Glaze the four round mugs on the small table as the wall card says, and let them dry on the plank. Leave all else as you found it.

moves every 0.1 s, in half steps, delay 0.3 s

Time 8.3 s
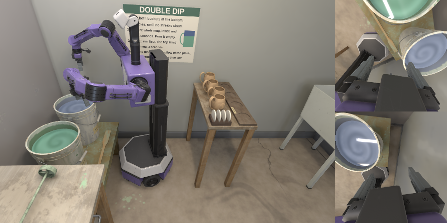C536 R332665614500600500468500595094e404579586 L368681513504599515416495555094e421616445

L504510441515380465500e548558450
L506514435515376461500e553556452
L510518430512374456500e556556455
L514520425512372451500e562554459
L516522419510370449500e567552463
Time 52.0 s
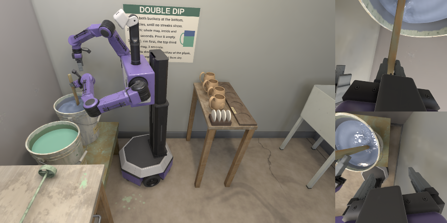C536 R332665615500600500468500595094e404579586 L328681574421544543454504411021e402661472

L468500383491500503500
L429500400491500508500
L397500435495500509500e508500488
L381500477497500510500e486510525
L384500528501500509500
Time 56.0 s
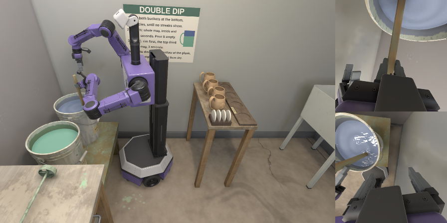C536 R332665615500600500468500595094e404578586 L339681567422547542454504411021e406660461

L394498437494500511500
L381500478496500511500
L386498526501500511500
L405500568504500508500
L442500603508500502500
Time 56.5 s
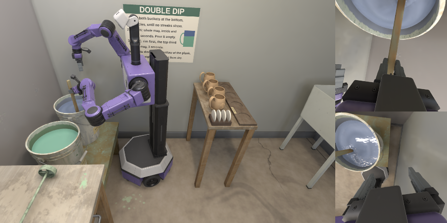C536 R332665614500600500468500595094e404579586 L329681547421546540454497411021e411659452

L480500620511500499500
L532498617510500495500
L572498601509500492500
L605498565505500491500e500512513
L620500524503500490500e509506478
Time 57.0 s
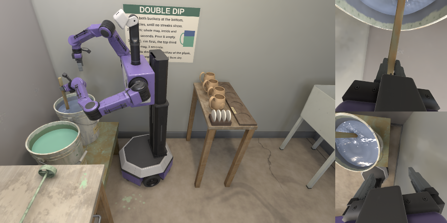C536 R332665614500600500468500595094e404579586 L313681561419541542454498411021e404661467

L616500472499500491500e521502442
L598500431496500492500e530488415
L560500398493500496500e541484400
L519500382492500499500e550486398
L470500385491500503500e545488418
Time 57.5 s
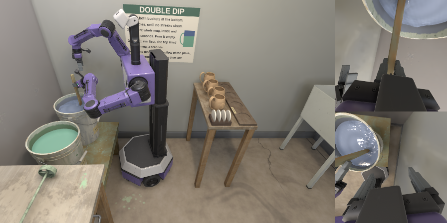C536 R332665615500600500468500595094e404578586 L333681572421545543454504411021e403662469

L429500400491500508500e534494446
L397500435495500509500
L381500476497500510500
L386500528501500509500
L402500569504500508500
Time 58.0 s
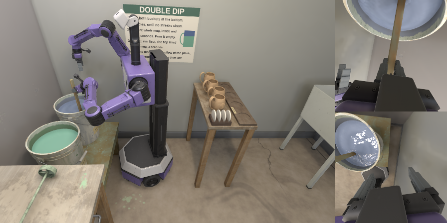C536 R332665614500600500468500595094e404579586 L336681550422548540454499411021e412659451

L440498602507500504500
L480498620508500501500
L532498617509500497500
L572500601509500492500e488516551
L606500563507500490500
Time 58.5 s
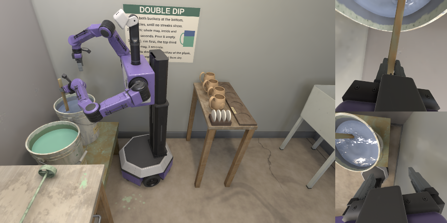C536 R332665614500600500468500595094e404579586 L314681556419542541454497411021e405661463

L621500522504500489500
L616498472499500491500
L599500433496502492500
L560500398493502496500
L520502380492500499500
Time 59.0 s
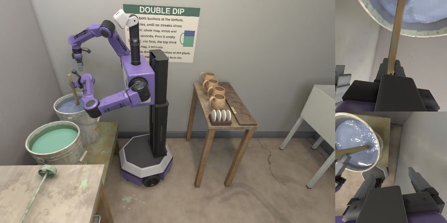C536 R332665615500600500468500595094e404579586 L328681573421544543454504411021e403663472

L470500383491500503500
L438498400491500508500
L439498434494500506500
L465500466
hold
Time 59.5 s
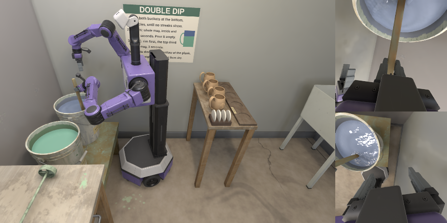C536 R332665614500600500468500595094e404579586 L340681554423548541454501411021e411660453

hold
hold
hold
L455500504501500504500e489512520
L414500512500500506500
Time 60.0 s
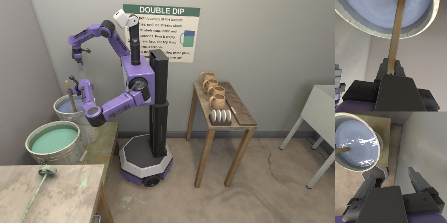C536 R332665614500600500468500595094e404579586 L332681546421547540454497411021e413658449

L391500538503500509500
L402500569504500508500
L440500602507500504500
L482498620508500501500
L533498618510500495500
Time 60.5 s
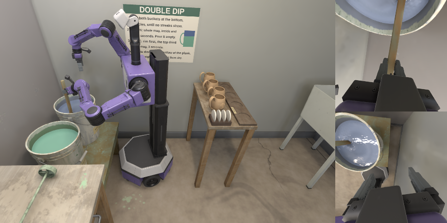C536 R332665614500600500468500595094e404579586 L319681549419543541454497411021e408661459

L572498601509500492500
L604500563506500489500e498508512
L619500522503500490500e509508478
L616500472499500491500
L598500431496500492500
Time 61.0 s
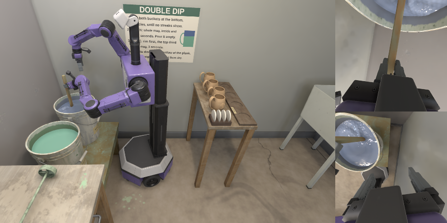C536 R332665614500600500468500595094e404579586 L318681570420542543454501411021e402662473

L560500398493500496500
L520502380492500499500
L470500383491500503500
L429500400491500508500
L396500437494500511500
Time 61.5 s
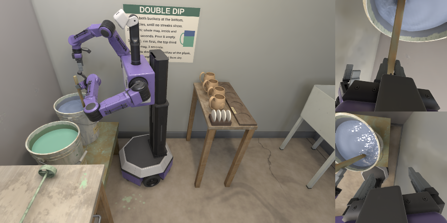C536 R332665614500600500468500595094e404579586 L341681562423548541454503411021e409661457

L379500478498500512500e485510527
L384500528501500509500e462512566
L403500567504500506500e452512592
L442500603508500502500e452510602
L482500620508500501500e461512601
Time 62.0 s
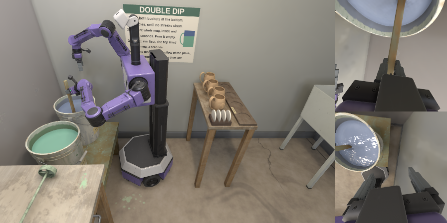C536 R332665614500600500468500595094e404579586 L324681547420544540454497411021e410661455

L532498617509500497500e475512578
L572498601509500492500e488512551
L606500563506500489500
L619500522503502490500
L614500472499502491500
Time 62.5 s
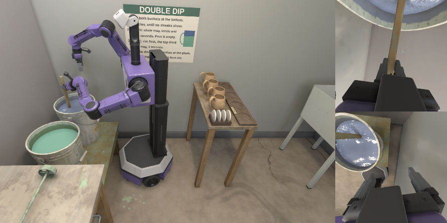C536 R332665614500600500468500595094e404579586 L315681566419541542454500411021e403663471

L598500431496500492500
L560502398493500496500
L520500380492500499500
L470500385490500505500
L438500400492500506500e535494444
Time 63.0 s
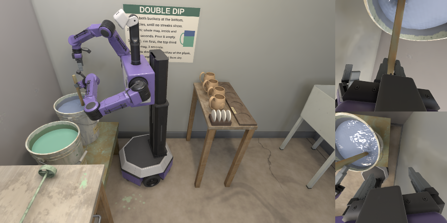C536 R332665614500600500468500595094e404578586 L337681569422546543454504411021e405663466

L439500434494500506500e520500471
L465500466
hold
hold
hold
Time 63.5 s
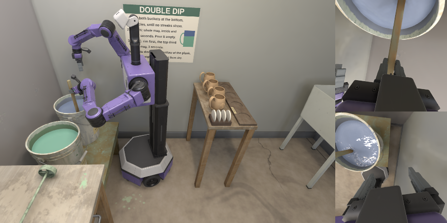C536 R332665614500600500468500595094e404579586 L333681547422547540454498411021e413661450

hold
L493466517502490501500
L487432534504482501500
L485400548506476502500
L485390546505478504500
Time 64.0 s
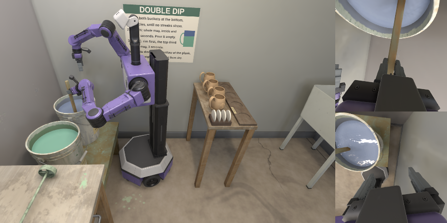C536 R332665614500600500468500595094e404579586 L332681546421547540454497411021e413661449

L488384538505486504500
L491378527
L494374517503504503500
L498370514503508503500e493446515
L497368510503512503500e496452513
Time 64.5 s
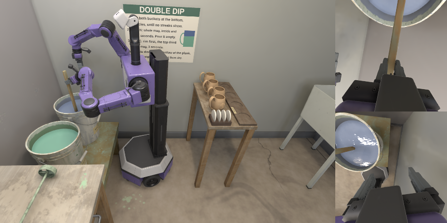C536 R332665615500600500468500595094e404579586 L329662554417547530466499406021e405649460

L497368510501512504500
L497368510501514504500
L497368510501514504500
L499366510503514503500
L499366508503512503500
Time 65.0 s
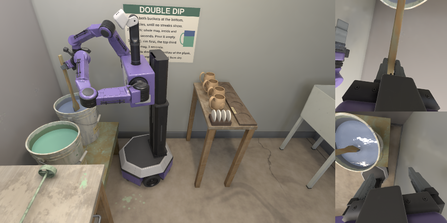C536 R332665614500600500468500595094e404579586 L328635557419547534461500408021e403636464

L499366508503512503500
L499368508501512503500
L499374508501512503500
L499384508501510503500
L498410506501508504500
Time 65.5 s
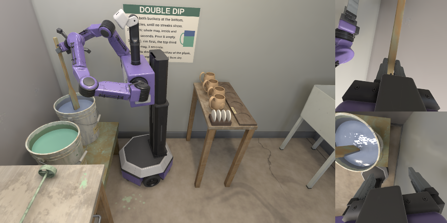C536 R332665614500600500468500595094e404579586 L328608559422547542453500412021e403622470

L499440504501506503500
L499466502
L500482500
hold
hold
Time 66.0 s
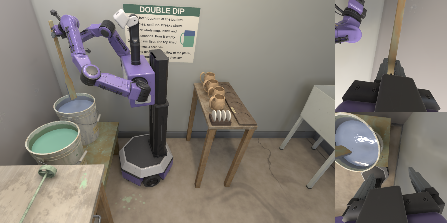C536 R332665614500600500468500595094e404579586 L327586560425546547446500416021e406611478

hold
hold
L529502463501486503500e507506460
L557504426501472503500
L580506395501462503500
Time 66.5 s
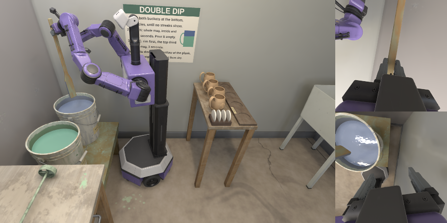C536 R332665614500600500468500595094e404579586 L327583560425546548446500416021e406610479

L589506386500458500500
L589506388500458500500
L588508390500458500500
L587508392500458500500
L589506388500456500500
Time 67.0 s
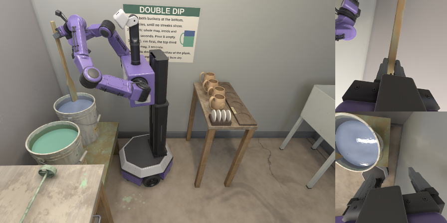C536 R332665614500600500468500595094e404579586 L338584546417545534462500407021e411609465

L589506388500456500500
L586508389502456501500
L575516396502456501500e568490451
L558528403504458499500e560496458
L535548417508458496500e544504468
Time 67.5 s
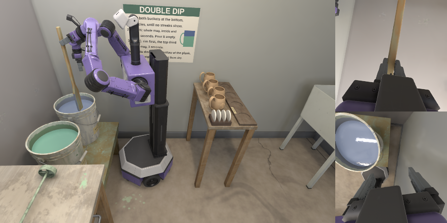C536 R332665614500600500468500595094e404579586 L359586520411545504495500400021e429603447

L513564427511458493500e529508474
L498580434514458490500
L488590439514460490500
L487598441514460488500
L490602440514462488500
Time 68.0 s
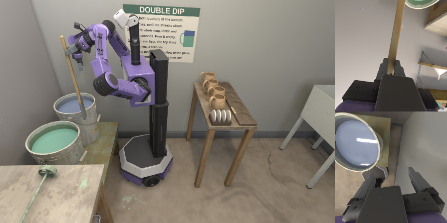C536 R332665614500600500468500595094e404579586 L368595501414547480525504403021e438604439

L496602440514460488500
L501604439516462488500
L504606441516462488500
L509606440516462488500
L513610439514460488500
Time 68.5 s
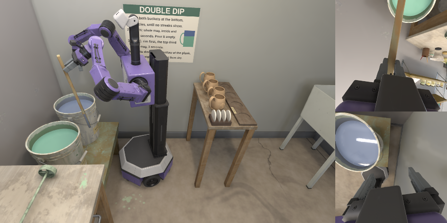C536 R332665614500600500468500595094e404579586 L365614490425556464550511414021e438608436

L517610440514460488500
L523612442514460488500
L527614443516462488500
L530616445516462488500
L534616446516462488500
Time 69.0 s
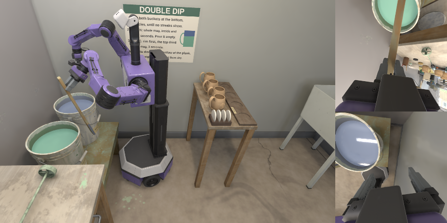C536 R332665614500600500468500595094e404579586 L367640476444566450575516436021e440617431

L539618450517462487500e518560476
L543618451517462487500
L548620455517462487500
L549612459516464488500
L536580472511474491500
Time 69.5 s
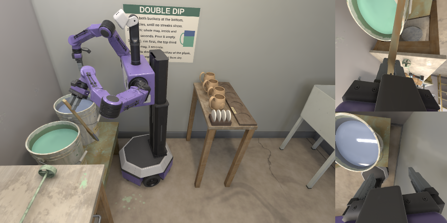C536 R332665614500600500468500595094e404579586 L373662465462575446590516459021e443626427

L521540486
hold
hold
hold
hold
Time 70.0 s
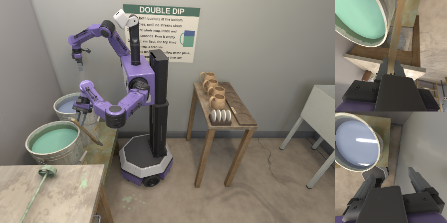C536 R332665614500600500468500595094e404579586 L382683457479582446597512482021e448636423

L518540489507488498500
L537580476513476494500
L550610468518468491500
L548612463520470490500
L537606464523478493500
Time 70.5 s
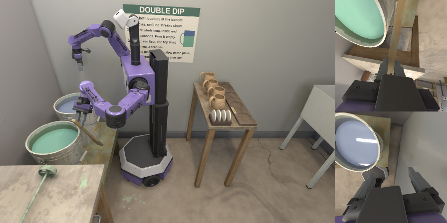C536 R332665614500600500468500595094e404579586 L382684457481582446598512483021e448637423

L524598464525486493500
L511592466528494497500
L501590465530498497500
L496592467530500499500
L495596471530500499500
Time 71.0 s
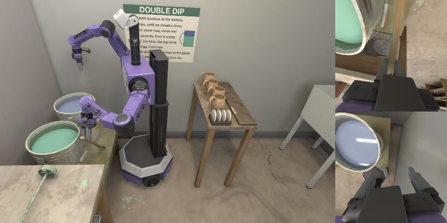C536 R332665614500600500468500595094e404579586 L391707449495590457600508504021e459647420

L495600477529500501500
L493604481531502502500
L494606486531502502500
L495610490532502500500e496536507
L495614496532502500500
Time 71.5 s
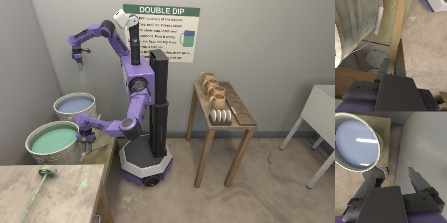C536 R332665614500600500468500595094e404579586 L390730442497598481600505507021e466653420

L493616502532502500500
L493620508531502502500
L493622515529500501500
L494624519529502501500
L494624525529502501500
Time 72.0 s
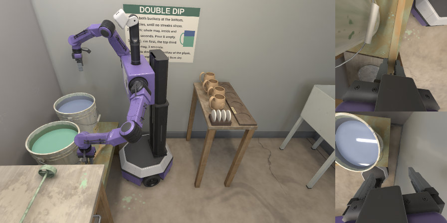C536 R332665614500600500468500595094e404578586 L390752441497600502600502507021e464659422

L495622530529502501500
L493614535527502500500e459582550
L492600539523502501500
L490586543520502502500
L492572544516502501500
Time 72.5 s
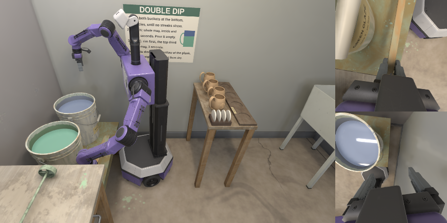C536 R332665614500600500468500595094e404578586 L389778444498597525600501508021e456672428

L492562544515502500500
L490556543515502500500
L491552541512500502510
L495534530508500502506
L499516516
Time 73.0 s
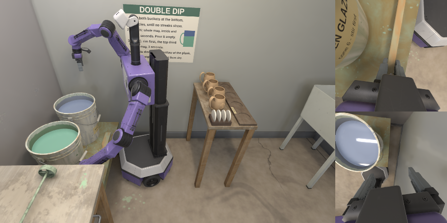C536 R332665614500600500468500595094e404579586 L387797453498592539600500507021e448687439

L501504504502500501500
hold
hold
hold
R485520489485498493500 L500484494
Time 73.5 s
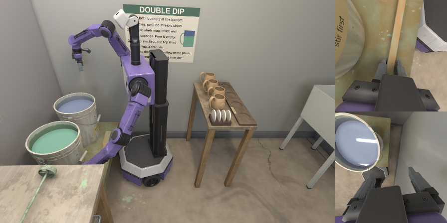C536 R332665614500600500468500595094e404579586 L386803458497590544600500506027e444693446

R468540475471494486500 L500466487
R454558466460492481500 L505446478
R448562464457490478500 L513432479501500498519
R451562463457492478500 L528414478499502497500
R452558461456492480500 L540398481494502494500
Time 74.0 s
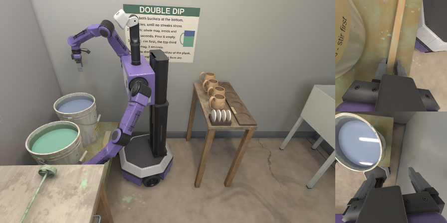C536 R329669612505599490467511594094e396580594 L386800457497590544600500507027e446690442

R453556464458492480500 L544384495485502489500
R455550469459492483500e421580563 L544378514476500482500
R465540478469494486500e439570546 L542374526469502478500
R476528484478496491500 L539374527468502475500
R487514489 L531374516466502481500e520442477
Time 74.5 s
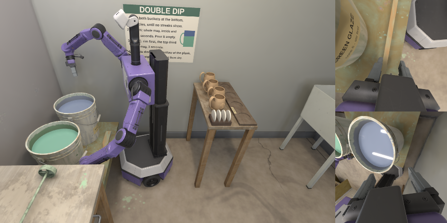C536 R318682604522590461465544583094e376594611 L393780453501592539600497506046e457674428

R496506494494500498500 L521374500466502487540
L505376478466502495540
R500500500 L492376460465502504540
L480378445465502510511
L472378436466504514500
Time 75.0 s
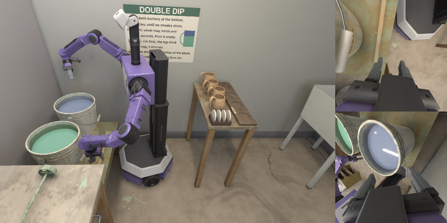C536 R314687601528583451466556576094e371601615 L399756457513597519599486507052e462662423

L470378431467504517500
L468376431465504518500
L470376431465504518500
L470374431465504518500
L470374429465504518500
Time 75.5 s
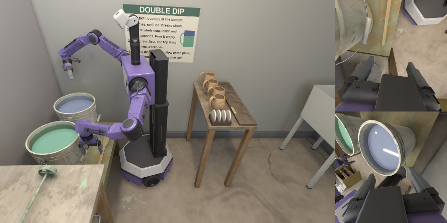C536 R314687601528582451467557575094e371601615 L396730446506600494600495508093e467652420

L470374431465504518500
L470374431465504518500
L469374433467504519500
L471378434467504517500
L473388439469504517500
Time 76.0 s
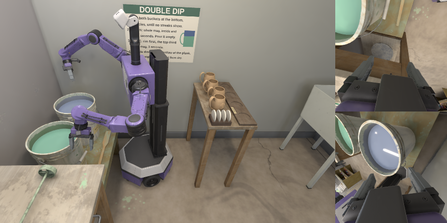C536 R314687601528582451467557575094e371601615 L389704432492595469599510504093e472645420

L480412451475502513500
L486438466482502509500e498498499
L491466482
L496484492495500503500
hold
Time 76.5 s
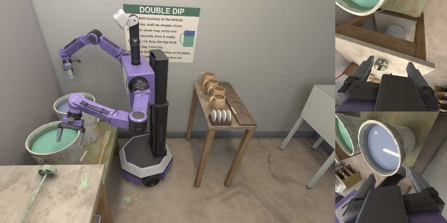C536 R314687601528582451467556575094e371601615 L383679418479584449597523498093e474641420

hold
hold
L500500500
R500492500e500488500 L500492500e498492499
R500476500e500474500 L500478500e498478499
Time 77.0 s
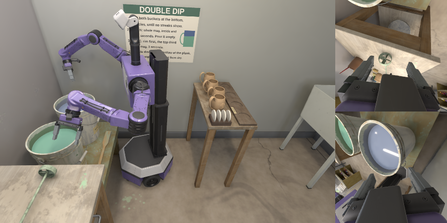C536 R314687601528582451467556575094e371601615 L382675416477581445597525496093e474641420

R500458500e500458500 L500460500e498460499
R502442501e502446501 L500444500e498450499
R500434500e504440501 L500432500e498444499
R500436500e504440501 L500434500e498442499
R500444500e500444500 L500442500e500444500
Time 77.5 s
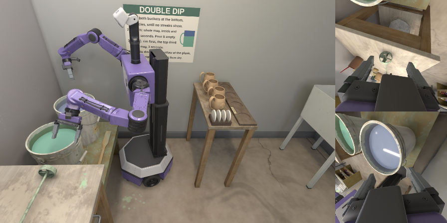C536 R314682601528582451467556575094e371595615 L382670416477581445597525497093e473636420

R500444500e500444500 L500444500e500444500
R500446500e500444500 L500446500e500444500
R500448500e500446500 L500448500e500444500
R500458500e496452499 L502460501e502448501
R500474500e496468499 L500474500e502464501
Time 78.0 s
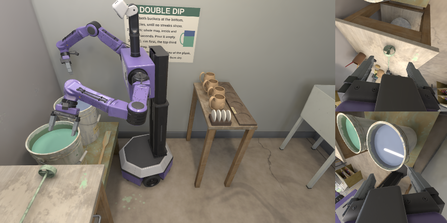C536 R314670601528582451467556575094e372585615 L382658416477581445597525497093e473626420

hold
R500498500 L500498500
hold
hold
hold
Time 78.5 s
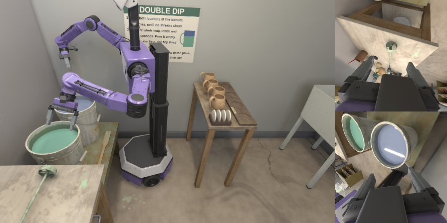C536 R314662601528582451467556575094e371577615 L382651416477581445597525496093e473617420

B500500503
B500500508
B500500516
B500500523
L503500499 B500500530
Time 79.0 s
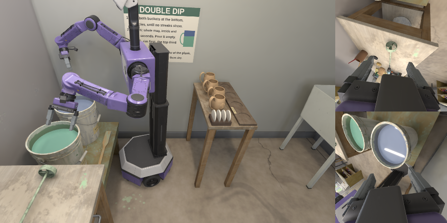C536 R314662601528582451466557575094e371577614 L383651416478581445597525497093e475617420

R501500498 B500500537
R501500498 L503500499 B500500543
B500500549
B500500554
R501498498 L503500499 B500500560
